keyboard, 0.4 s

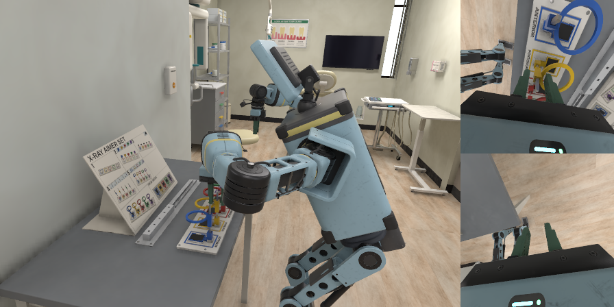R 147 433 1585, 0 100 0, 29 0 96, 30. L -30 498 927, 0 100 0, -98 0 22, 30. Base. Camera 605, 1 33 94, 100 -3 0

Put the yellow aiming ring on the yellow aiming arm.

L> a4 r26 s15 q3
